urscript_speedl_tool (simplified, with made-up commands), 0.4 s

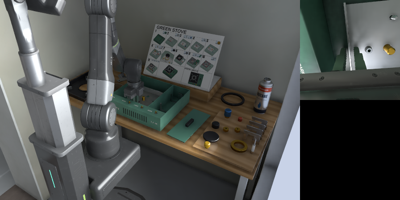R -88 799 1176, -2 100 2, 55 0 84, 16. Base. Camera 829, -1 55 84, 100 1 0

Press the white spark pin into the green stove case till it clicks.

speedl(in_tool([-0.031, 0.000, -0.159, 0.00, 0.00, 0.19]), a=5)
rq_move(218)
set_base([0.000, 0.000, 0.000])
